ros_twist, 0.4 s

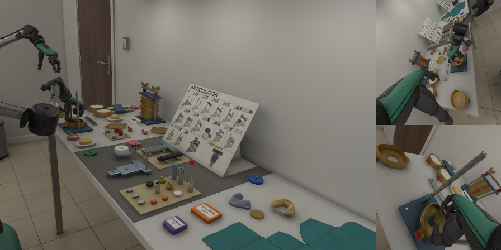R 539 9 43, 2 -4 -100, 89 46 0, 22, tips 17 21 107, 17 71 108, 6 45 63, -10 42 56, -22 42 51. L 495 281 261, 0 -1 -100, -57 82 -1, 96, tips 15 12 123, 24 -106 124, 6 -106 126, -10 -40 66, -21 -39 60. Base. Camera 118 -1457 513, 58 75 -31, 80 -60 6

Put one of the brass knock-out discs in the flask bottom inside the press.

right_twist: {linear: {x: -0.005, y: -0.002, z: -0.008}, angular: {x: 0.00, y: 0.00, z: 0.00}}
right_gripper: {position: 0.007}
right_thumb: {thumb_x: 0.000, thumb_y: 0.000, thumb_z: 0.000}
right_index: {index_x: 0.000, index_y: 0.000, index_z: 0.000}
right_middle: {middle_x: 0.000, middle_y: 0.000, middle_z: 0.000}
right_ring: {ring_x: 0.000, ring_y: 0.000, ring_z: 0.000}
right_little: {little_x: 0.000, little_y: 0.000, little_z: 0.000}
left_twist: {linear: {x: 0.000, y: 0.000, z: 0.000}, angular: {x: 0.00, y: 0.00, z: 0.00}}
left_gripper: {position: 0.096}
left_thumb: {thumb_x: 0.000, thumb_y: 0.000, thumb_z: 0.000}
left_index: {index_x: 0.000, index_y: 0.000, index_z: 0.000}
left_middle: {middle_x: 0.000, middle_y: 0.000, middle_z: 0.000}
left_ring: {ring_x: 0.000, ring_y: 0.000, ring_z: 0.000}
left_little: {little_x: 0.000, little_y: 0.000, little_z: 0.000}
cmd_vel: {linear: {x: 0.000, y: 0.000}, angular: {z: 0.000}}
